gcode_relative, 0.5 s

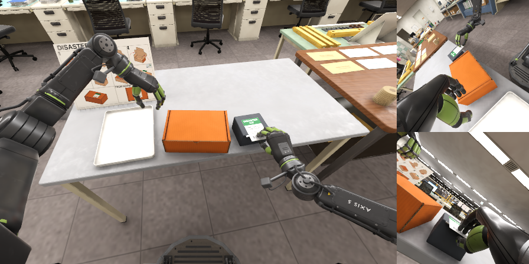R 487 -240 858, 73 15 -67, 65 14 75, 11, tips 15 33 125, 21 60 126, 4 59 126, -13 60 122, -28 63 110. L 571 179 953, 1 5 -100, -1 100 5, 40, tips 15 -19 124, 21 -74 126, 4 -74 125, -13 -74 122, -28 -77 109. Base. Head 0 50. Camera 100 -1 1363, 64 0 -77, 0 -100 0

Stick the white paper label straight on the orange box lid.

T1 G91 G1 X-0.3 Y-0.4 Z0.0 A0.0 B-0.1 C-0.5 S0.0
T1 M100 (thumb) 0.6 7.0 -2.1
T1 M100 (index) -0.3 -6.3 -1.1
T1 M100 (middle) -0.1 -4.0 -1.0
T1 M100 (ring) -0.1 -9.5 0.2
T1 M100 (little) -0.1 -9.4 0.1
T2 G91 G1 X0.0 Y0.0 Z0.0 A0.0 B0.0 C0.0 S40.1
